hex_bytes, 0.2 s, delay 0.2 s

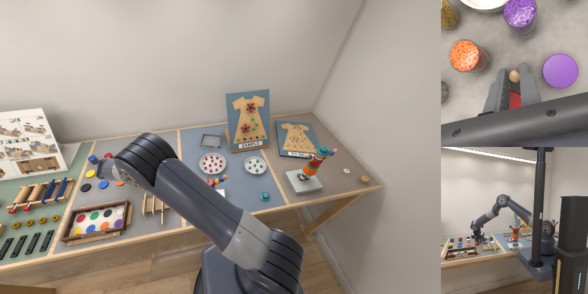R -366 683 457, 9 85 52, 98 0 -18, 15. Base. Camera 700, 0 74 67, 100 0 0

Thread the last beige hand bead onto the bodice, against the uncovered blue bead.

8238017BD800800800EBB800800800
